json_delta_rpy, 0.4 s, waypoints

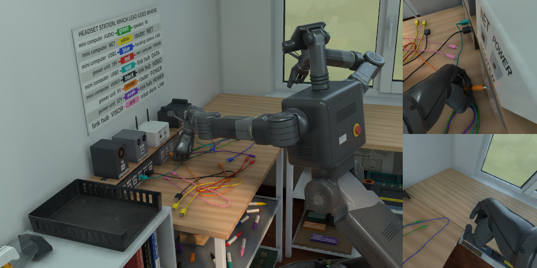R 398 -337 267, 35 21 -91, 52 -86 0, 6, tips 17 32 107, 18 62 108, 7 43 74, -10 40 66, -21 39 60. L 671 138 10, 45 -4 -89, 47 -84 28, 0, tips 15 -37 107, 21 -52 108, 7 -44 68, -10 -42 60, -21 -40 55. Base. Camera -742 1426 907, 64 -66 -38, -73 -68 -6

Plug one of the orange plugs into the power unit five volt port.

{"right": {"position": {"x": 0.0, "y": -0.1, "z": 0.0}, "grip": 0.07, "thumb": {"thumb_x": 0.3, "thumb_y": -0.9, "thumb_z": -0.1}, "index": {"index_x": -0.1, "index_y": -0.2, "index_z": 0.0}, "middle": {"middle_x": 0.0, "middle_y": 0.1, "middle_z": 0.2}, "ring": {"ring_x": 0.0, "ring_y": -0.1, "ring_z": 0.0}, "little": {"little_x": 0.0, "little_y": 0.2, "little_z": -0.2}}, "left": {"position": {"x": 5.3, "y": 1.8, "z": 3.1}, "rotation": {"roll": 0.0, "pitch": 0.0, "yaw": 0.2}, "thumb": {"thumb_x": 2.6, "thumb_y": -5.3, "thumb_z": -3.0}, "index": {"index_x": -0.4, "index_y": 4.8, "index_z": -3.2}, "middle": {"middle_x": 0.0, "middle_y": 0.0, "middle_z": 1.8}, "ring": {"ring_x": 0.0, "ring_y": 0.7, "ring_z": 1.6}, "little": {"little_x": -0.3, "little_y": 0.0, "little_z": 0.7}}, "base": {"forward": 0.0, "left": -0.2, "turn_left": 0.0}}
